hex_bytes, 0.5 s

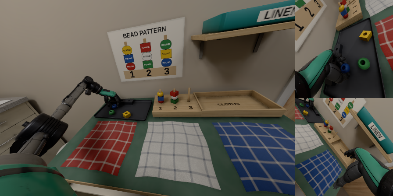R 365 116 149, 4 100 8, -20 -7 98, 96, tips 15 -12 123, 21 106 124, 4 106 125, -13 107 122, -28 104 102. L -283 359 566, 0 100 -1, -96 0 -29, 30, tips 15 -24 125, 24 -68 126, 6 -69 125, -10 -41 58, -21 -41 53. Base. Head 32 17. Camera 380, -7 50 86, 99 14 0

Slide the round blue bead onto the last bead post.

80080080080080080000080080080080080080080080080080080080080080080083A77B5E7800800800D7A8008008008008008008008008007F97E17E87FC7F67EA800800800800800
